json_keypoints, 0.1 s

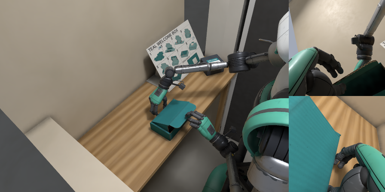R 541 -19 48, -1 0 -100, 26 97 -1, 45, tips 15 17 124, 24 77 126, 6 77 126, -10 40 66, -21 39 60. L 360 4 117, 97 -12 -21, -21 2 -98, 18, tips 15 -30 125, 24 -63 125, 6 -63 125, -10 -40 66, -22 -39 60. Base. Camera 108 590 910, 47 -54 -70, -82 -55 -13
{"right": {"points": [542.8, -18.3, 168.3, 532.6, -50.4, 48.6, 549.5, 12.7, 48.1], "thumb": [15.0, 16.8, 124.4], "index": [24.3, 77.2, 125.6], "middle": [6.5, 77.0, 125.8], "ring": [-9.7, 40.2, 65.7], "little": [-21.3, 39.1, 59.5]}, "left": {"points": [243.3, 18.8, 141.8, 355.8, 4.6, 98.1, 363.7, 3.9, 135.7], "thumb": [15.4, -29.6, 124.6], "index": [24.2, -63.0, 125.2], "middle": [5.9, -63.2, 125.4], "ring": [-9.5, -39.9, 66.3], "little": [-21.5, -39.1, 59.6]}, "base": [0.0, 0.0, 0.000]}

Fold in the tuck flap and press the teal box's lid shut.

{"right": {"points": [542.7, -18.2, 168.3, 532.5, -50.4, 48.6, 549.4, 12.8, 48.0], "thumb": [15.5, 16.3, 124.4], "index": [24.2, 77.1, 125.6], "ring": [-9.7, 40.2, 65.5], "little": [-21.2, 39.3, 59.3]}, "left": {"points": [244.7, 18.9, 141.7, 357.1, 4.7, 97.9, 365.1, 3.9, 135.1], "thumb": [15.4, -29.8, 124.7], "index": [24.2, -62.8, 125.2], "middle": [5.9, -63.0, 125.4], "ring": [-9.5, -39.9, 66.4], "little": [-21.2, -39.2, 60.1]}}
